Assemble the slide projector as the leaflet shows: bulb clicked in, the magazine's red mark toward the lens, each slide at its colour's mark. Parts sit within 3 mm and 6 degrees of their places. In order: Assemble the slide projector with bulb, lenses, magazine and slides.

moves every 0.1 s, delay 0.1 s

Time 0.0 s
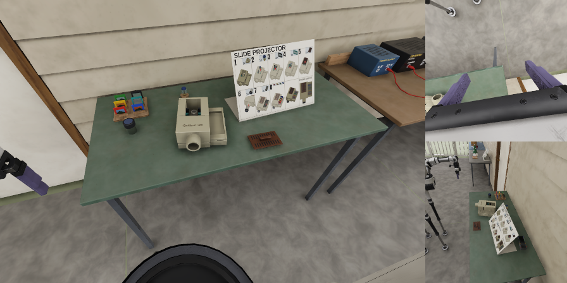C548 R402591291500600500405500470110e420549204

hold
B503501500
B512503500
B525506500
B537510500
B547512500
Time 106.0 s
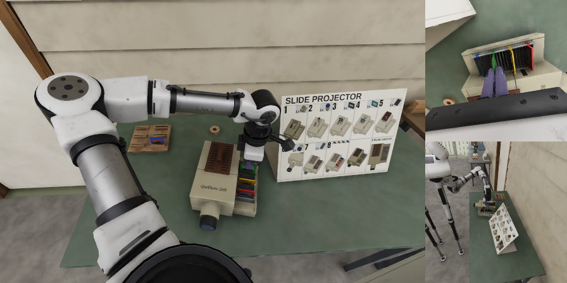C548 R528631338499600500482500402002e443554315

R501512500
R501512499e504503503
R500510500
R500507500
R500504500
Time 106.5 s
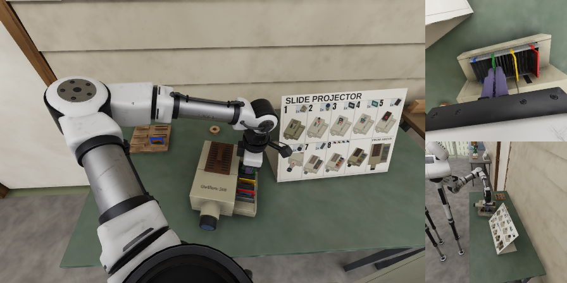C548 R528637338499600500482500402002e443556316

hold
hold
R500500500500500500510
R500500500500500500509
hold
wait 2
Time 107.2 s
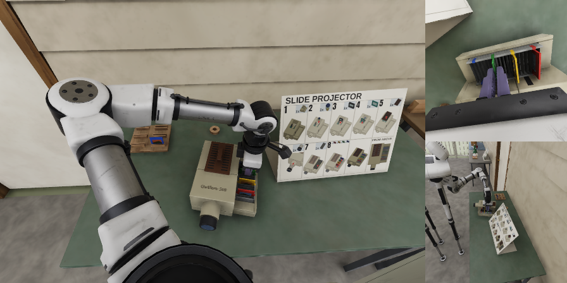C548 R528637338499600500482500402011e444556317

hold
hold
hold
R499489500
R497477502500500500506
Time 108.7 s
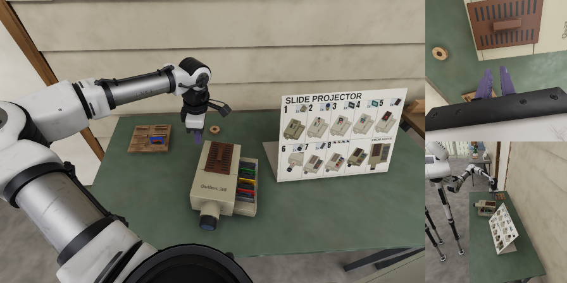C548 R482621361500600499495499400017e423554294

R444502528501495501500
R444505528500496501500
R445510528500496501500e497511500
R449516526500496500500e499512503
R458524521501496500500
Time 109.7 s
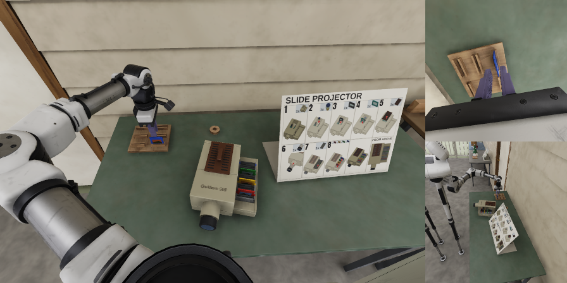C548 R444635380500600499505499400017e420567294

hold
hold
R500506500
R499512499
R500516499
R500515500e500504501
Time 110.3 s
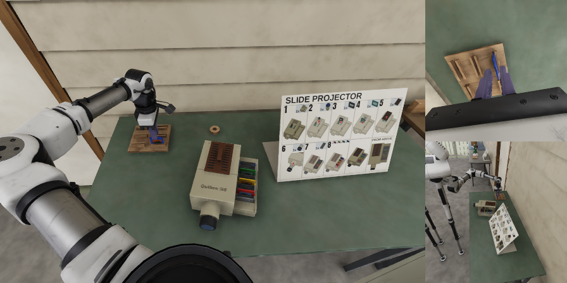C548 R444640380500600499505499400017e419569294

R500512500
R500507500
R500504500
hold
hold
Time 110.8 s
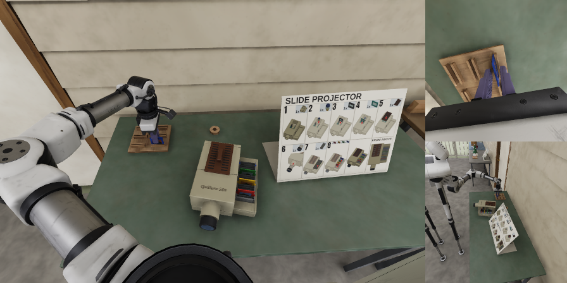C548 R444644380500600499505499400017e419570295

R500500500501501500483
hold
R500500500500500500500
hold
hold
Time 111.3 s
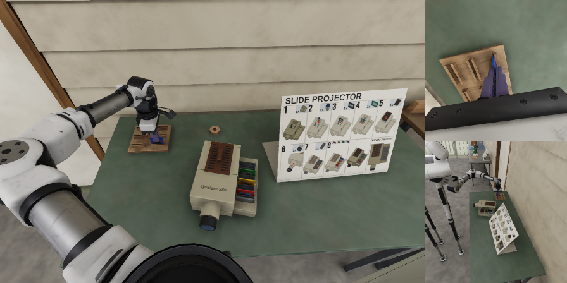C548 R444644380500600500504500400002e419571294

hold
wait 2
R500487500
R501473499
R508457497500501500500e502476497
R518449494e503471495
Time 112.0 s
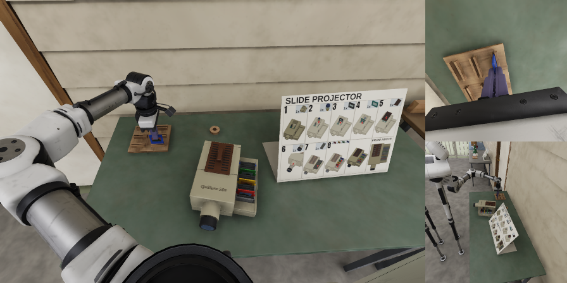C548 R445636379500600500504500400002e419565293

R531450489500503500500e505471497
R543460484500504500500e505476498
R552471481499504500500e507480501
R557480479499504499500e509484505
R559488478499504499500e510488508
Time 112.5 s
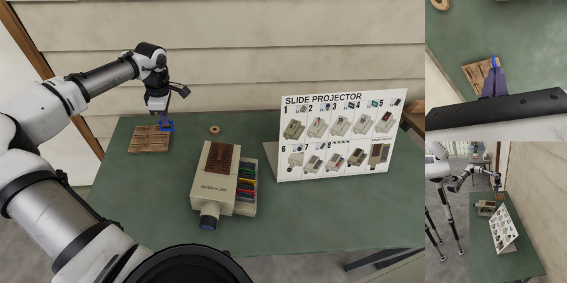C548 R462616373499600501499500400002e422554293

R559492477500504500500e511490511
R560496477500504500500e514492515
R560499477500504499500e517494518
R561500477499505499500e517506523
R561500478500505499500e520510527
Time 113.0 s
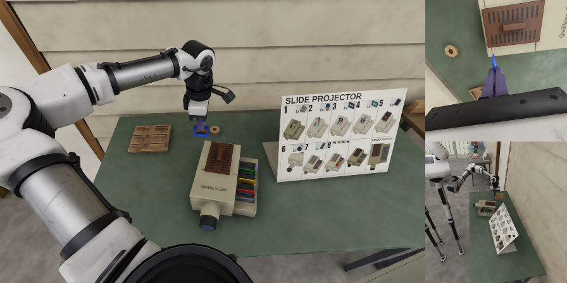C548 R496612360499600500491500400002e430550302

R560501478500504499500
R558501478500504500500
R551500480500503500500
R541501484500502499500
R526506490499502499500
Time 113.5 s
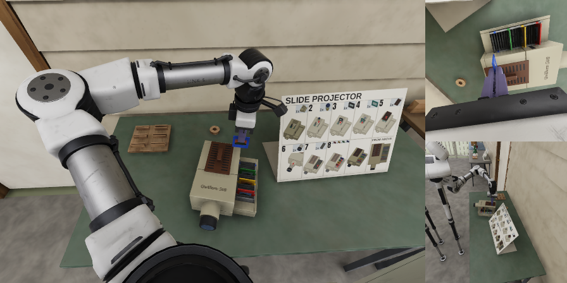C548 R526612349499600500484500401002e444550315

R513512495e509502507
R503525499
R498535500
R496533500
R496523501
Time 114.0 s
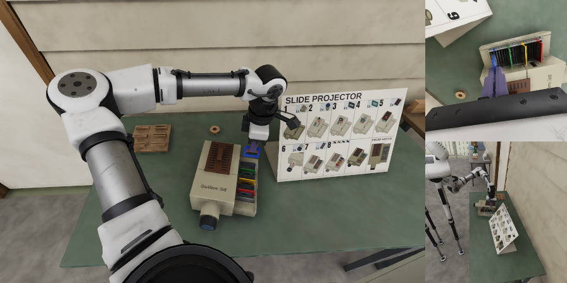C548 R530624347500600499483499401002e446556318

R498511500
R499504500
hold
hold
R500504500
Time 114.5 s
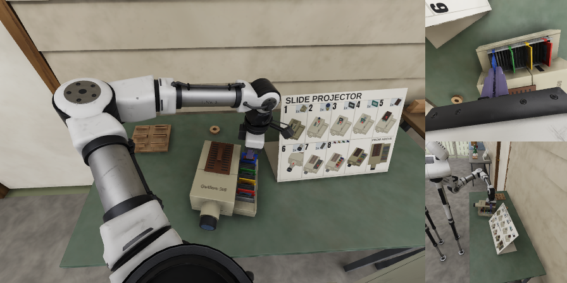C548 R529628348500600500483500401002e445557318

R500509500500501501500
R501512500e504501503
R500512500
R500511500
R500512499
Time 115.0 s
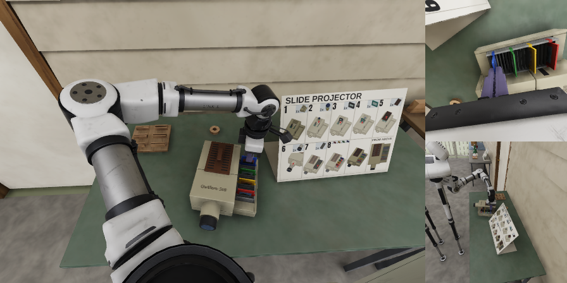C548 R530634348499600500482499402002e446559319

R500510500
R500508500
hold
hold
R500500500
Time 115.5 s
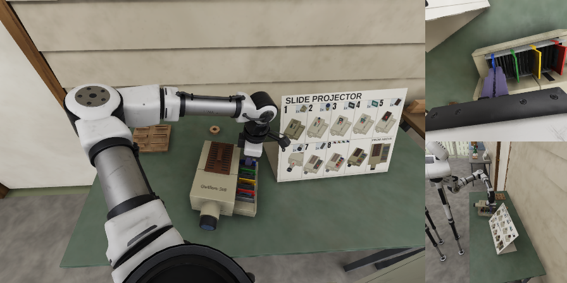C548 R530637347499600500482499402002e446561320

hold
R500500500501500500510
R500500500500500500509
hold
hold
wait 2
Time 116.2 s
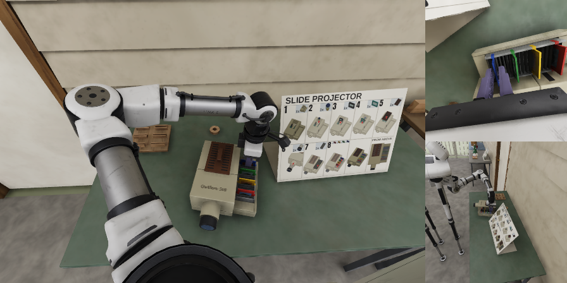C548 R530637347499600500482499402011e446561320

hold
hold
R500489500
R500476499501500500540
R498459495501500500540e496478491
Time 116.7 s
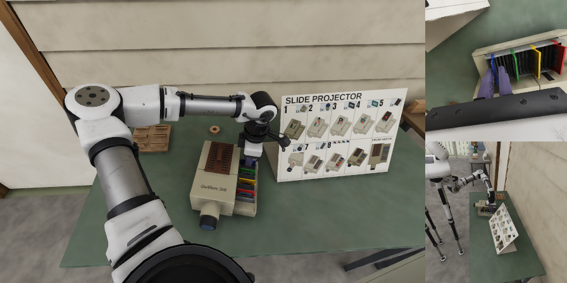C548 R530636347499600500482499402011e446560319

R496450490500500500540e493473487
R494451483499500500540e491474484
R492460478499500500540
R493473480500499500528
R495484486
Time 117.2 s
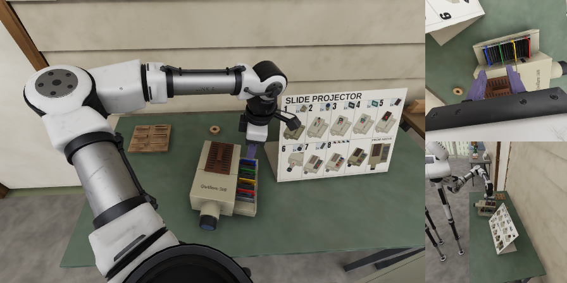C548 R527611340499600500482500402051e441547311

R498494493499500500500
hold
R500500500
hold
hold
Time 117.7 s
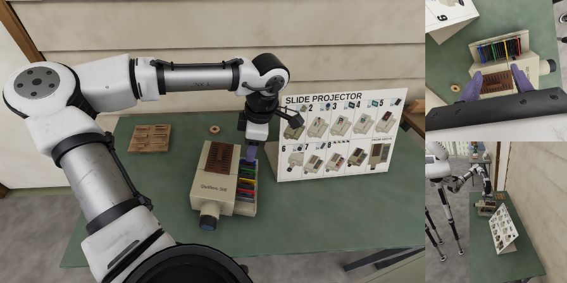C548 R526609337499600500482500402060e440547310

hold
hold
hold
hold
hold
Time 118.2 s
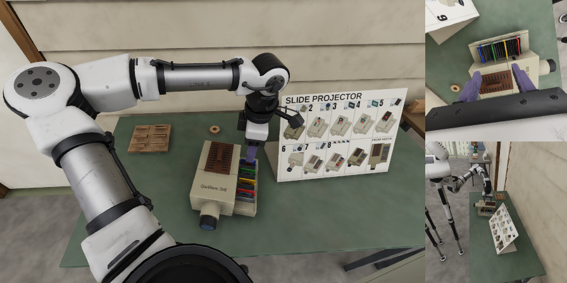C548 R526609337499600500482500402060e440547310

hold
hold
hold
hold
hold
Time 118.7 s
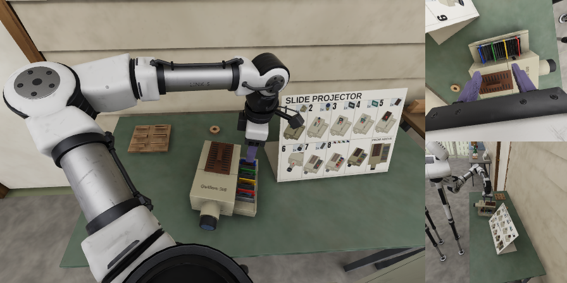C548 R526609337499600500482500402060e440547310

done
